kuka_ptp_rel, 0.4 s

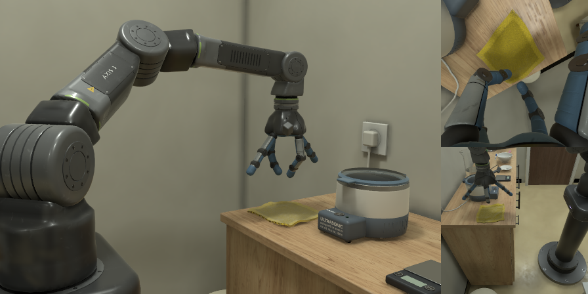R joints -45 55 -58 64 -135 -82 75, 605 171 908, 0 0 -100, -16 99 0, 20, tips 0 -18 146, 114 0 129, 0 18 147, -115 0 129. Camera -87 -696 1148, 50 85 -16, 86 -51 0

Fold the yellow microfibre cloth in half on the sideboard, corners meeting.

PTP_REL {A1 -1.60, A2 3.17, A3 2.14, A4 1.08, A5 3.52, A6 3.98, A7 3.93}
GRIP(30.2)
SET_thumb({thumb_x 0.0, thumb_y -1.0, thumb_z 0.0})
